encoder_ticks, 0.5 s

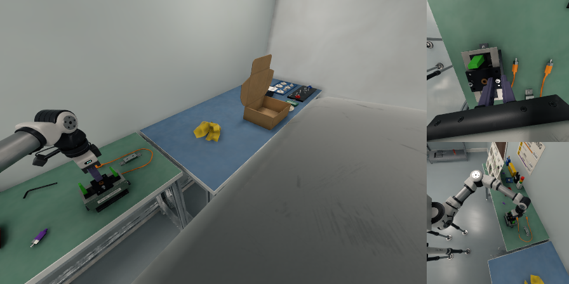R joints -40 106 92 93 74 87 -145, 773 -69 87, 0 0 -100, 100 4 0, 16. Torso joints 587. Base. Camera 225 -65 539, 50 -59 -64, -76 -65 0
1593,3260,3095,3107,2885,3043,400,16,587,0,0,2048

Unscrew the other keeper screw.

1593,3202,3042,3109,2942,3095,1139,16,588,0,0,2048
